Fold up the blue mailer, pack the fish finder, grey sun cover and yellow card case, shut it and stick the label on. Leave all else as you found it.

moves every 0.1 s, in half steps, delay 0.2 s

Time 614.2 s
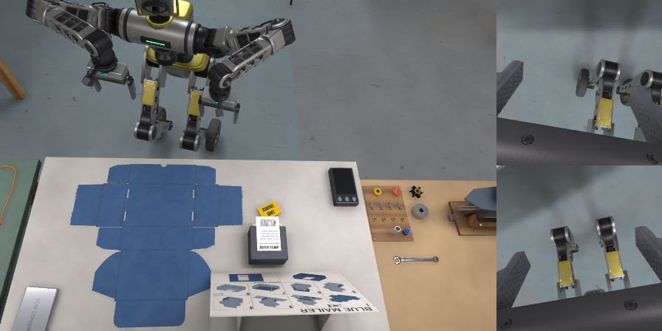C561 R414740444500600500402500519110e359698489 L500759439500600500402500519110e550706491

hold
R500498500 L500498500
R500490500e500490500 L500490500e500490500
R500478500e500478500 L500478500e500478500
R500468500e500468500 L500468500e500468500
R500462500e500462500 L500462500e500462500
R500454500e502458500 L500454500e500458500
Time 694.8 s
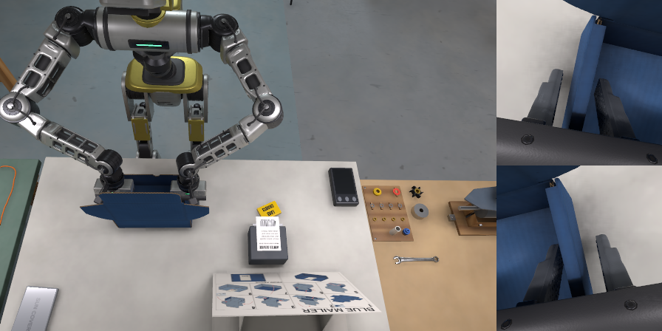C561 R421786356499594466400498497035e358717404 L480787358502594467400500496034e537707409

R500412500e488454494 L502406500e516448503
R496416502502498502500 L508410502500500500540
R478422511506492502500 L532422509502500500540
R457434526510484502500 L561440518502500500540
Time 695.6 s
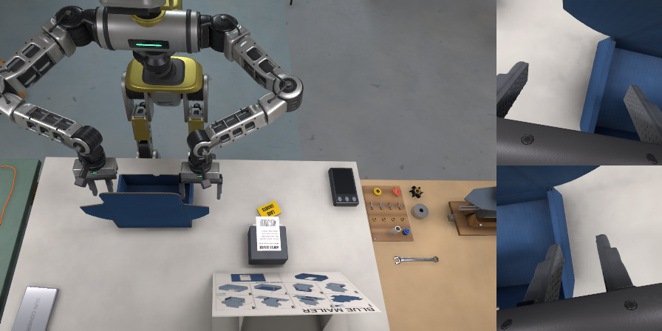C561 R412759362500596473401496484035e346703408 L493760362501594467400500497110e551693418

R400498560526460509500 L619510533e557496584
R406498556524464507500 L619510533504500500500e547494586
R441500536516478505500 L617510533504500500500
R480502511 L617512535504498500500
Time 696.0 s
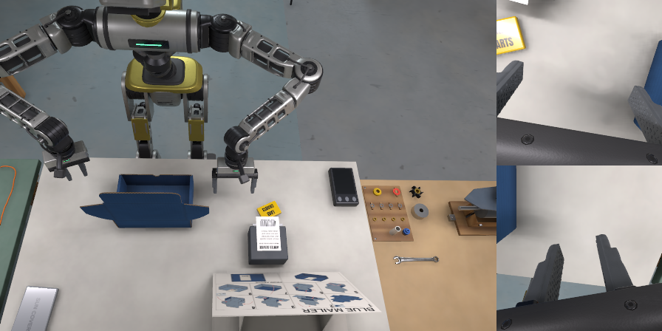C561 R390758375499600492411496455035e331699422 L519762369501595470400500495110e566694437

L619510533504498498500
L617510533504498498500
L617510533504498500500
L617508533
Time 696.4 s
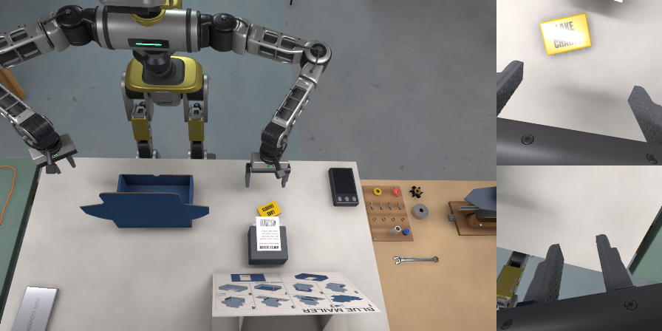C561 R382757380498600499416498446035e328698427 L545764376501596472400500495110e573694455

L617510533504500500500
L617510533
L617508533502498498500
L619508535504498498500
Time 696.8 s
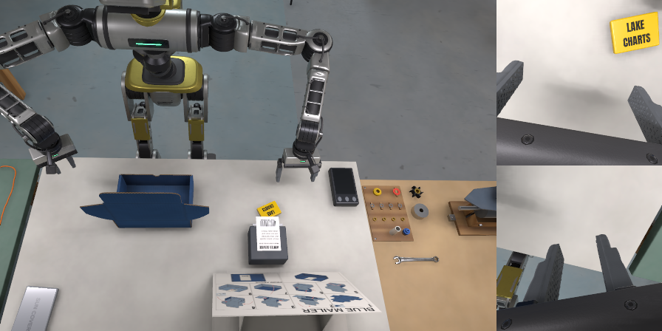C561 R382757380498600499416498446035e328698427 L571766384501597475400499494110e575694467

L617510533
L617510533504500500500
L617510533
L609508530502498498500
